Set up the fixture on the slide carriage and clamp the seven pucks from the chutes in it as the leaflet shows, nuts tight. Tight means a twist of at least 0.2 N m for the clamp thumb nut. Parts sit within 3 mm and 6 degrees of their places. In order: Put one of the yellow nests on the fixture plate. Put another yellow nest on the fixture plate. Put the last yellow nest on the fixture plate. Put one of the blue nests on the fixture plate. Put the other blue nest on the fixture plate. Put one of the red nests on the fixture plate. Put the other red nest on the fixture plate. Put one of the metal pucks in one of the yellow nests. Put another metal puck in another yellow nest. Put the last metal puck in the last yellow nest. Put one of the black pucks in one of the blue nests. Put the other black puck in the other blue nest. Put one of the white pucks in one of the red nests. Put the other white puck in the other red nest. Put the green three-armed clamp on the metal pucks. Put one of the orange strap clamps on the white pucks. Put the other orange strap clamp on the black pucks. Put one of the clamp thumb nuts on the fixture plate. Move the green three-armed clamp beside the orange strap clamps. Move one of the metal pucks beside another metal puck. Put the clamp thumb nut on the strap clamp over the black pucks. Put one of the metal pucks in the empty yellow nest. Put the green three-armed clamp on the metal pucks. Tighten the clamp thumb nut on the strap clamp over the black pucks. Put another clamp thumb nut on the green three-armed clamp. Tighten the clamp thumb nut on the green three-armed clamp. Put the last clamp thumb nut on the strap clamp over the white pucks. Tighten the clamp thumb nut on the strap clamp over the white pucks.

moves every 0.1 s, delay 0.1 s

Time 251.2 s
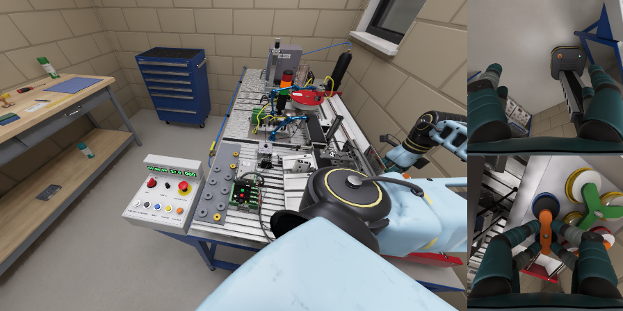C546 R639617340500600500594500534011t518487630i519515631m481515631r481487631e606547273 L389567234500600500570500572112t519566631i519434631m481434631r481566631e394541163 E454546

R500506499
R500506499
R500505499
R500504499
hold
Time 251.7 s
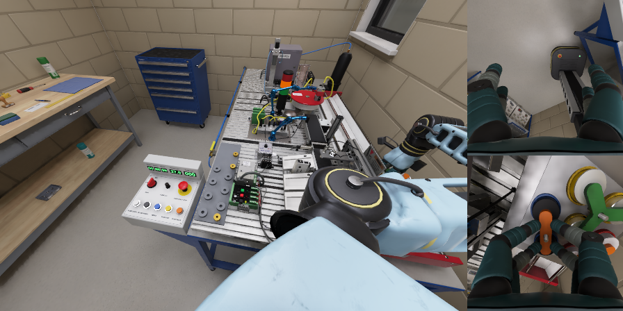C546 R639619340500600500594500534011t518487630i519515631m481515631r481487631e606548273 L389567234500600500570500572112t519566631i519434631m481434631r481566631e394541163 E454546

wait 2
R500501500t500506497i500490496m500490496r500510496
R500500500t500501500i500501500m500501500r500501500
R500499500t500498500i500502500m500502500r500498500
R500497500t500496500i500504500m500504500r500496500
R500490499t500496500r500496500
R500479499t500497500
R500464499t500497500r500497500
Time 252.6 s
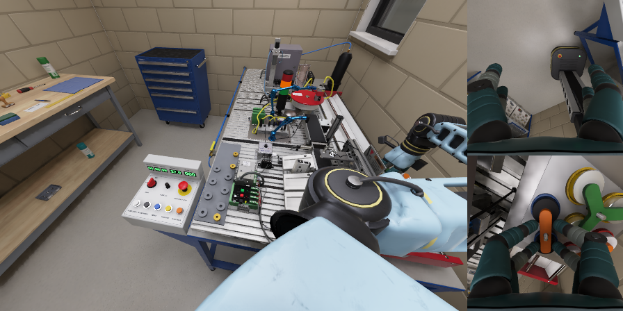C546 R639616340500600500594500534020t518483630i519519631m481519631r481483631e606547272 L389567234500600500569500572112t519566631i519434631m481434631r481566631e394541163 E454546

R499451499
R498442500r500498500e499491498
R495437501t500499501e499495498
R487440505500501500500e499493501
R475447510499502500500e498487505
